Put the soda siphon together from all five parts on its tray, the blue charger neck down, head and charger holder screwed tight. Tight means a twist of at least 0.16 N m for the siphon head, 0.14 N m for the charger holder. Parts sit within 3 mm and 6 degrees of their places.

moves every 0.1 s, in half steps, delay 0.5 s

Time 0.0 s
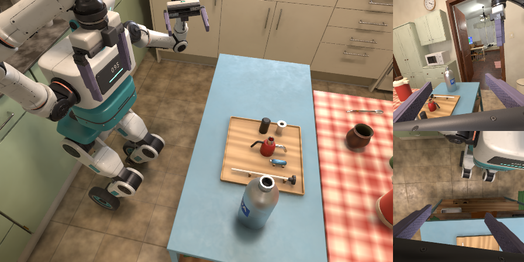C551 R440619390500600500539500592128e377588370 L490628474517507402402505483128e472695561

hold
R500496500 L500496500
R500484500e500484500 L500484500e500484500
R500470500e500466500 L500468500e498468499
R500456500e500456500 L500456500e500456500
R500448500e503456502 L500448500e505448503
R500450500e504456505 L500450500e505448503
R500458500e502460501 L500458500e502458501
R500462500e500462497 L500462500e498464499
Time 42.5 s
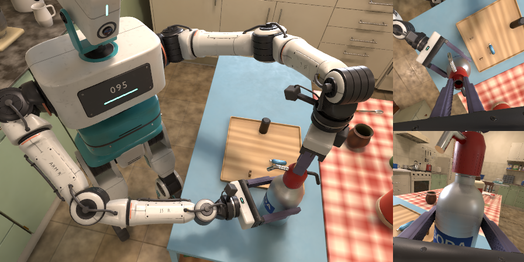C551 R569681338596510527527500404096e430661319 L563641337500600500558500581024e546598406

L500500500500500500500
hold
hold
hold
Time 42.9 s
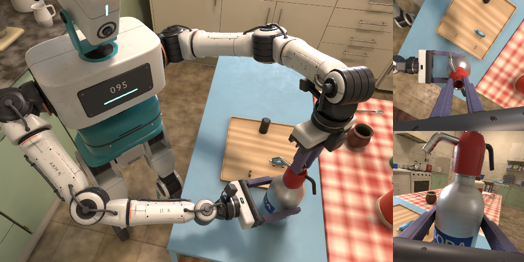C551 R569681338596510527527500404096e430661319 L563641337500600500588500548024e546598406

L500500500500500500514
hold
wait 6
L500500500500498500500
L500500500500478500500
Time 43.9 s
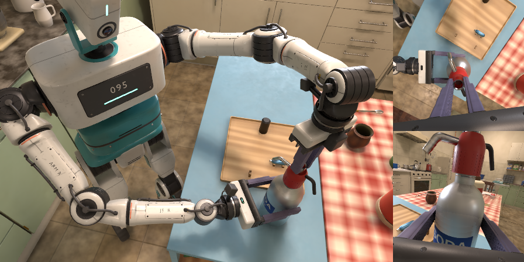C551 R569681338596510527527500404096e430661319 L563641337500600500588500547024e546598406

L497502500500450500500
L497502500500424500500e499490504
L500500500500406500500
L500500500500398500500
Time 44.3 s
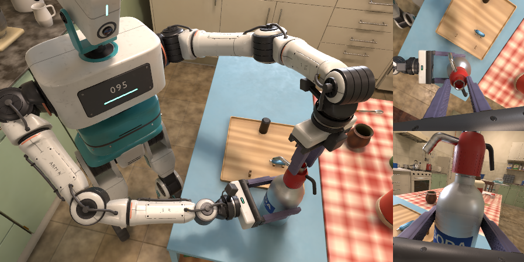C551 R569681338596511527527500404096e430660319 L563641337500600500588500548038e546598406

L498500499500394500500e497490500
L498500499500394500500
L500498500500394500500
L500500500500394500500
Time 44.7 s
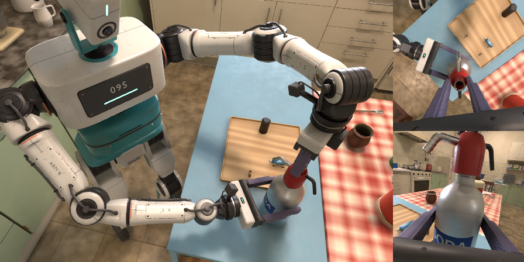C551 R569681338596511527527500404096e430660319 L563641337500600500560500580038e546597406

L500500500500394500500
L500500500500394500500
L500500500500394500500
L500500500498394499500
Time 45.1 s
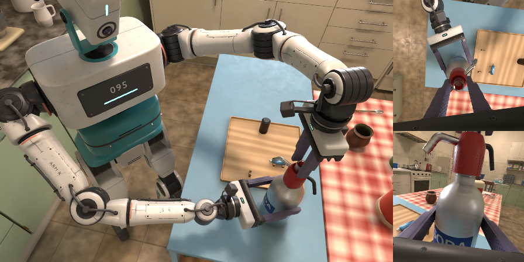C551 R569681338596511527527500404096e430661319 L563641337500600500484500599038e546595406

L500500500498394499500
L500500500500394500500e497490505
L500500500500394500500
L500500500500396500500
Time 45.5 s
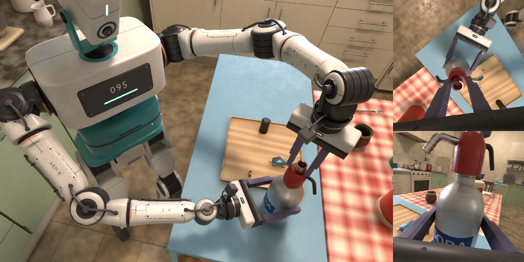C551 R569681338596511527527500404096e430660319 L563641337500600501418500557038e545595406

L500500500500396500500
L500500500500394500500
L500500500500394500500
L500500500500394500500
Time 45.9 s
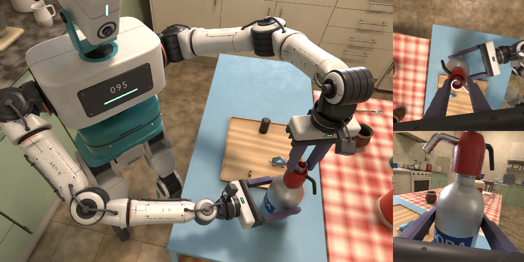C551 R569681338596511527527500404096e430660319 L563641337500600500402500480038e545594407

L500500500501394498500
L500500500501408498500
L498500499500428500462
L500500500500456500500
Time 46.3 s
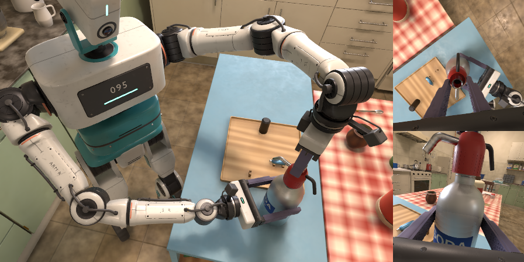C551 R569681338596511527527500404096e430660319 L563641337500600500446500416038e545593407

hold
L500500500
L500500500500502500500
L500500500500522500500
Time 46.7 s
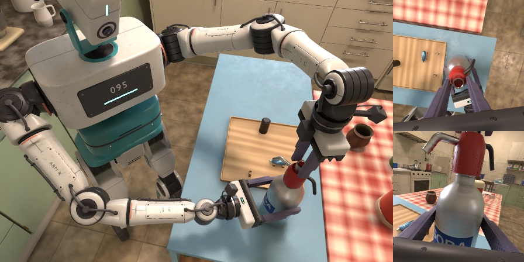C551 R569681338596511527527500404096e430660319 L563641337500600501516500401038e545592407

L500500500500550500500
L500500500500576500500e499498504
L500500500500594500500
L500500500500602500500
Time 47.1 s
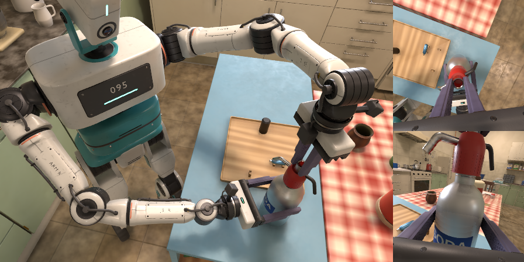C551 R569681338596511527527500404096e430660319 L563641337500600500529500404025e544592407

L501500498499606502500
L500500497499606502500
L498500499499606502500
L498500499499606502500
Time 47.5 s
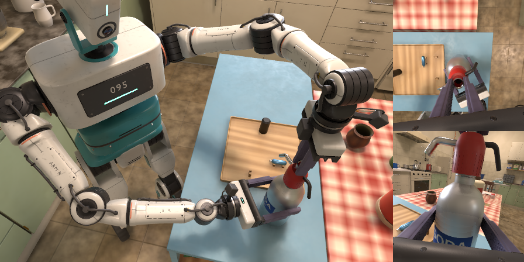C551 R569681338596511527527500404096e430660319 L563641337500600501486501401025e544592407

L498500499499606502500
L497500498499606502500
L497500498499608502500
L497502498500608503500
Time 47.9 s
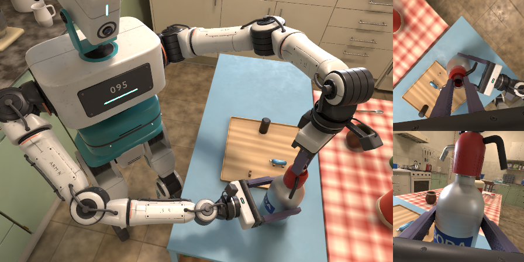C551 R569681338596510526527501404096e430661319 L563641337501600501419501441025e545593407

R502502501499500502500 L497502498500606503500
L495502497500606503500e498500499
L496502499500606503500
L496502499500606503500
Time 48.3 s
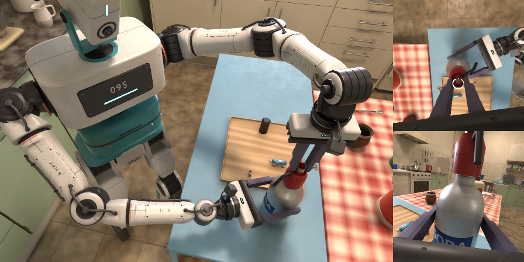C551 R569681338596510526527501404096e430661319 L563642337501600501402501517025e546594407

L496502499502606504500
L496502499502608504500
L494502501502608504500
L494502501500606503500
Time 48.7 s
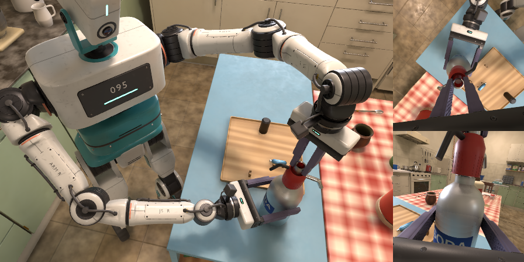C551 R569681338596509526526500404096e430662319 L564642337502600500444501583025e546595407

L494502501502604501500
L494502501502592501500
L497502500502574501500
L497502500502544501500
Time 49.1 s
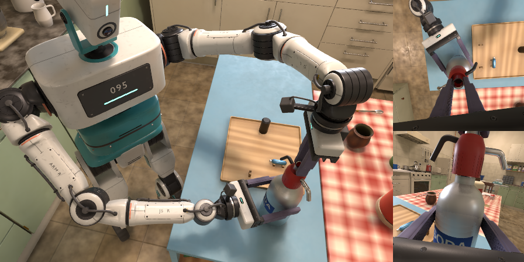C551 R569681338596509527527500404096e430662319 L564642337501600500521500598025e546596407

L497500500502516501500
L496500502502504501500
hold
L500500500500500500500
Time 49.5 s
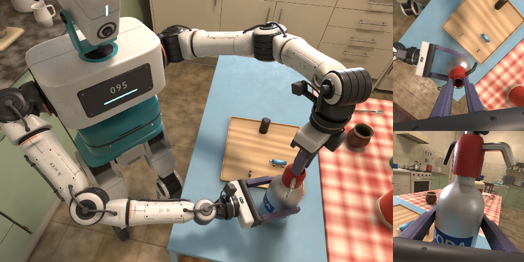C551 R569681339596509527527499404096e430662319 L563642337501600499581499559025e546597407

hold
hold
hold
L500500500500500500500
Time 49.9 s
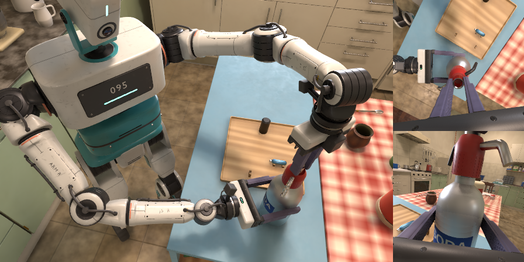C551 R569681339596510527527499404096e430661319 L563642336501600500588499547025e546598406

hold
hold
hold
hold
L500500500500500500514
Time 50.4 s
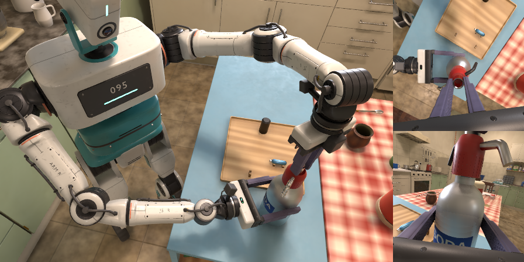C551 R569681339596510527527499404096e430661319 L563642336501600500588500547025e546598406

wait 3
R500500500
L500500500
L499500502500486500500
L498500503502460501500
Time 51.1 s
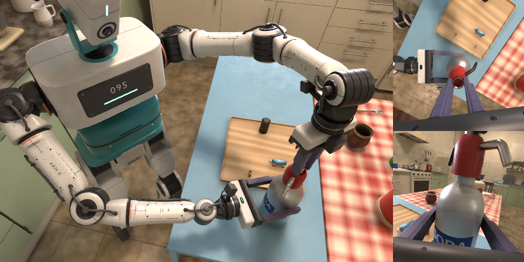C551 R569681338596510526527500404096e430661319 L564642336500600500588500547029e546598406

L496500502502434501500
L497500500500412500500
L499500502500400500500
L499500502500396500500
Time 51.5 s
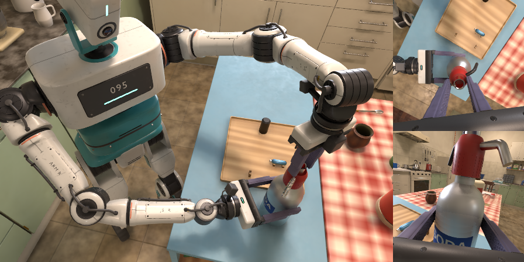C551 R569681338596511526527500404096e430661319 L563642336500600500588500548039e546598406

L500500500500394500500
L500500500500394500500
L500500500500394500500
L500500500500394500500
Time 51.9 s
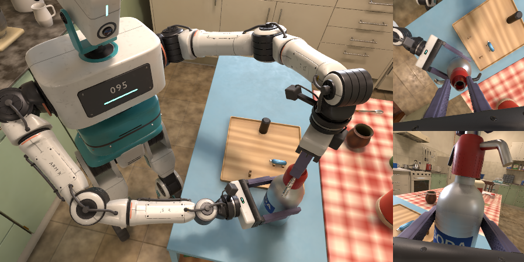C551 R569681338596511526527500404096e430661319 L563642337500600500550500587039e546597406

L500500500498394499500
L500500500498394499500e500490503
L500500500500394500500
L500500500500394500500
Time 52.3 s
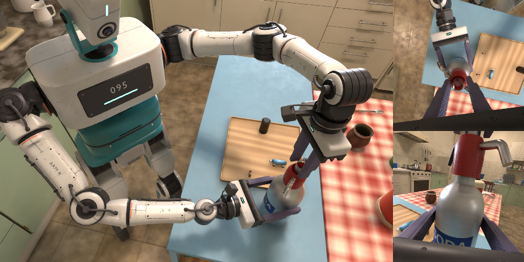C551 R569681338596511526527500404096e430661319 L563642337500600500472499596039e546597406

L500502500500394500500
L500500500500394500500
L500500500500394500500
L500500500500394500500
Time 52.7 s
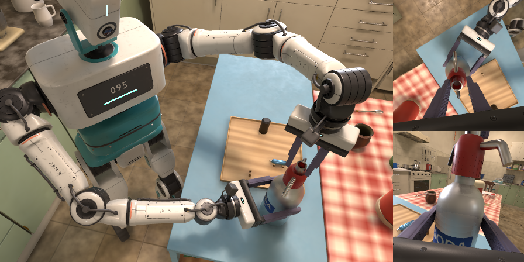C551 R569681338596511526527500404096e430661319 L563642337500600500411500546039e546596407

L500500500500394500500
L501500498500396500500
L500500500500396500500e497488500
L500500500501394498500
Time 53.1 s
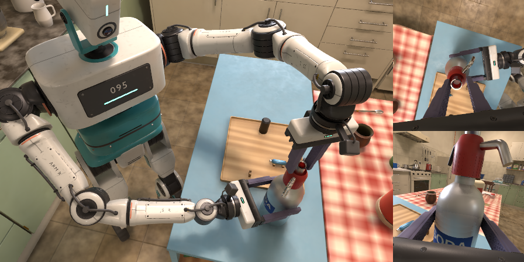C551 R569681338596511526527500404096e430661319 L563642337500600500405500468039e546595407

L500500500501402498500
L500500500500418500500
L500500500500444500461
L500500500500474500500
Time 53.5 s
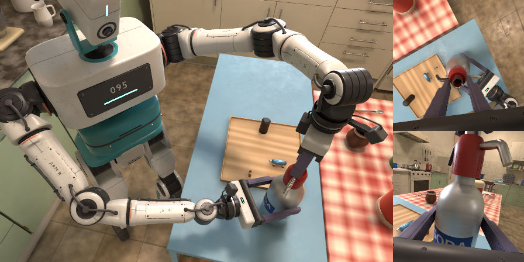C551 R569681338596511526527500404096e430661319 L563642337500600500456500410039e546595407

hold
hold
hold
hold
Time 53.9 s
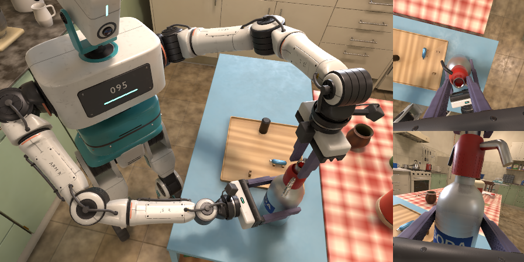C551 R569681338596511526527500404096e430661319 L563642337500600500522500403039e545593407

L499500502500512500500
L499502502500538500500
L499502502500566500500
L500502500500588500500
L500502500500600500500
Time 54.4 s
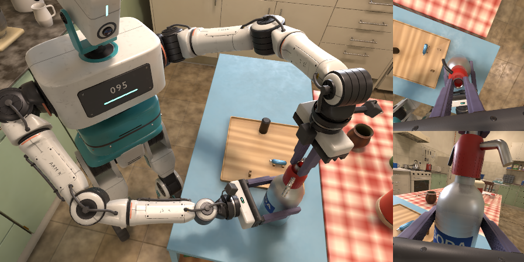C551 R569681338596511526527500404096e430661319 L563642337500600500529500404025e545593407

L500502500499606502500
L500502500499606502500
L500502497499606502500
L498502496499606502500
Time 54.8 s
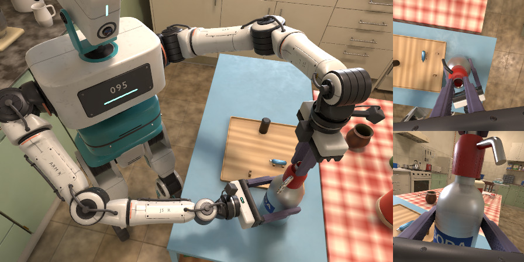C551 R569681338596510526527500404096e430661319 L563642337500600500502500400025e545593408

L498502496500606503500
L497502498500606503500
L497502498500606503500e499500504
L497502498499608504500
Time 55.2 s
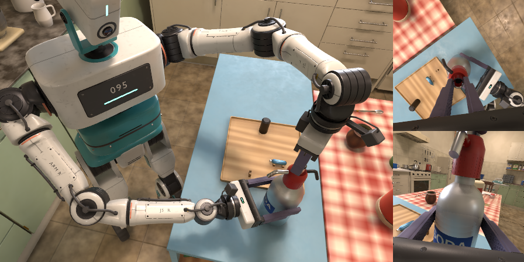C551 R569681338596510526526500404096e430661319 L563642337501600500431501428025e546595407

L497502498499608504500
L494502498500606503500
L494502498500606503500
L494502498502606504500
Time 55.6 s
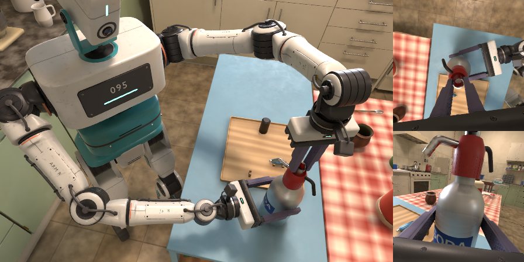C551 R569681338596510526526501404096e430661319 L563642337501600501400501499025e546596407

L494502498502606504500
L493502500502608504500
L493502500502608504500
L494502501502606504500
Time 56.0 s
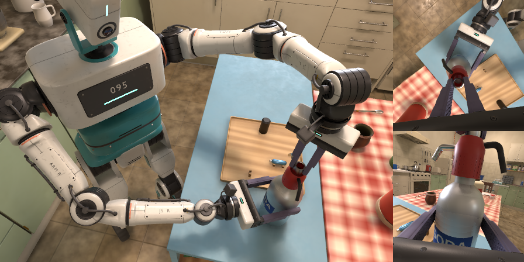C551 R569681338596509526526500404096e430662319 L563642337502600500430501572025e546596407

L494502501502606504500
L494502501503598502500
L494502501502582501500
L496502502502558501500
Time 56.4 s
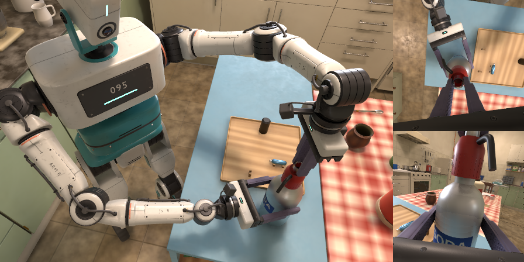C551 R568681338596509526527500404096e430662319 L563642337502600500503500600025e547597407

L496502502500528503500
hold
hold
L500500500500500500500
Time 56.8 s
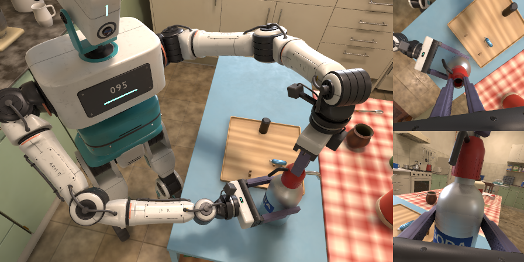C551 R568681339596510527527499404096e430662319 L563642337501600500572500569025e547599407

hold
hold
hold
L500500500500500500500
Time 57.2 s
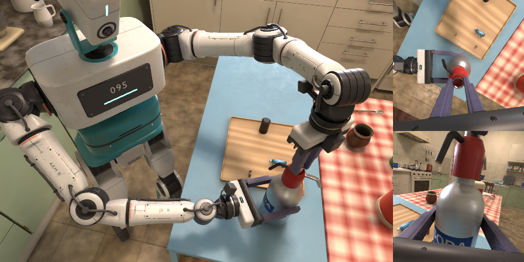C551 R569681339596510527527499404096e430661319 L563642337501600499588499547025e547599407

hold
hold
hold
hold
L500500500500500500514
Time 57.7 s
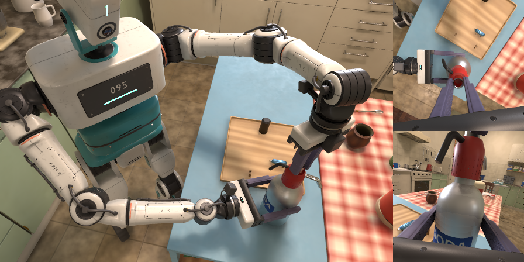C551 R569681339596510527527499404096e430661319 L563642337501600499588499547025e547599407

hold
hold
L499500502
hold
hold
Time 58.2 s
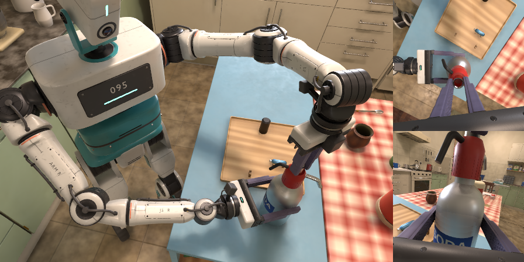C551 R569681339596510527527499404096e430661319 L563643337501600500589500547025e547599406

L500500500500482500500
L496500502502456501500
L496502502502432501500
L497502500500410500500
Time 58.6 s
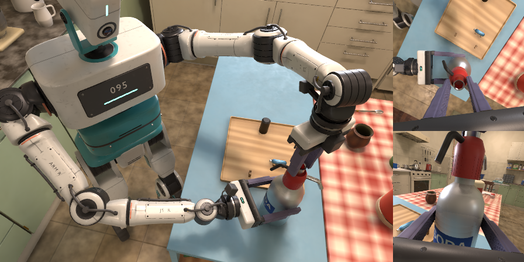C551 R569681338596511526527500404096e430661319 L563643337501600500589500546039e547599406

L499500502500398500500
L499498502500394500500
L500500500500394500500
L500500500500394500500
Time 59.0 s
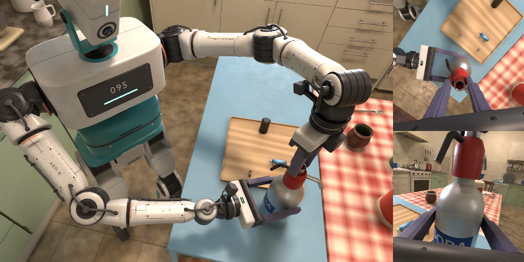C551 R569681338596511526527500404096e430660319 L563643337500600500576500565039e547599406

L500500500500394500500
L500500500498394499500
L500502500498394499500
L500500500500394500500
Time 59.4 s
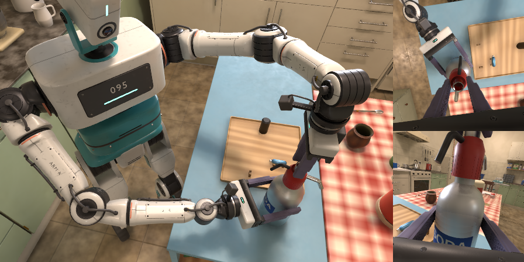C551 R569681338596511526527500404096e430660319 L563643337500600501510499600039e547599407

L500500500500396500500e497490500
L500500500500396500500
L500500500500394500500
L500500500500394500500
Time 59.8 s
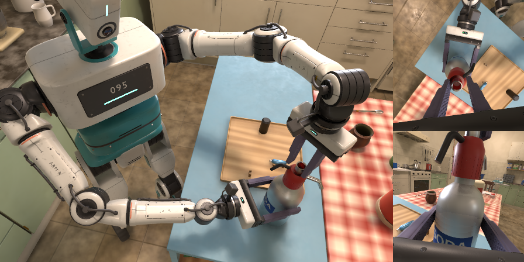C551 R569681338596511526527500404096e430660319 L563643337500600500435500576039e547598407

L500500500498394499500
L500500500498394499500
L500500500500394500500
L501500498500394500500
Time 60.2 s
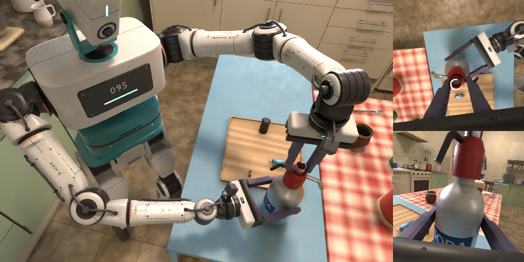C551 R569681338596511526527500404096e430660318 L563643338500600500400500507039e547597407

L498500499500394500500
L498500499500394500500
L500502500500404500500
L500500500500422500500e499490502
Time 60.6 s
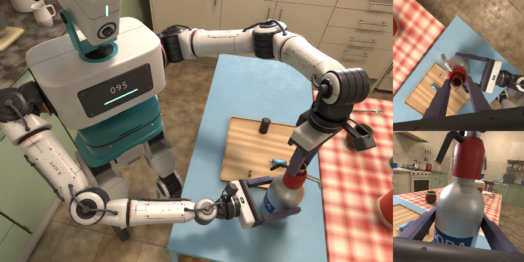C551 R569681338596511526527500404096e430660318 L563643338500600500426500432039e547597408

L500500500500448500461
L500500500500476500500
hold
hold
